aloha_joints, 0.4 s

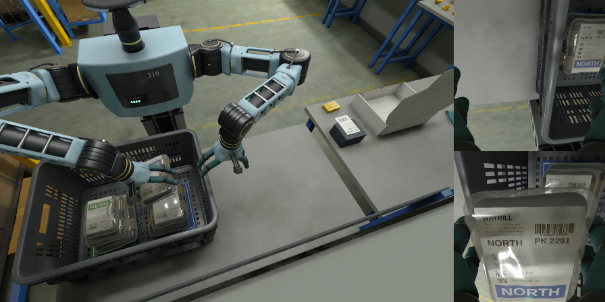R joints 127 36 -124 117 -57 50 -27, 401 -43 338, -1 35 -94, -1 -94 -35, 112, tips 19 -63 131, 19 65 131, -19 65 131, -19 -62 131. L joints 102 60 -93 120 -77 87 -30, 403 179 349, -1 -14 -99, 0 -99 14, 112, tips 18 76 125, 19 -76 125, -19 -75 125, -19 76 125. Torso joints 776. Base. Camera 722 80 966, -51 17 -84, 30 95 2
[1.779, 1.047, -1.623, 2.098, -1.338, 1.515, -0.522, 1.00, 0.018, 0.076, 0.125, 0.019, -0.076, 0.125, -0.019, -0.075, 0.125, -0.019, 0.076, 0.125, 2.217, 0.625, -2.162, 2.046, -0.992, 0.878, -0.464, 1.00, 0.019, -0.063, 0.131, 0.019, 0.065, 0.131, -0.019, 0.065, 0.131, -0.019, -0.062, 0.131, 0.776, 0.000, 0.000, 0.000]

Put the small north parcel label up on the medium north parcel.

[1.803, 0.977, -1.652, 2.090, -1.397, 1.603, -0.466, 1.00, 0.018, 0.076, 0.125, 0.019, -0.076, 0.125, -0.019, -0.075, 0.125, -0.019, 0.077, 0.125, 2.290, 0.361, -2.190, 1.994, -1.019, 1.064, -0.284, 0.87, 0.019, -0.036, 0.136, 0.019, 0.020, 0.135, -0.019, 0.021, 0.136, -0.019, -0.018, 0.132, 0.776, 0.000, 0.000, 0.000]
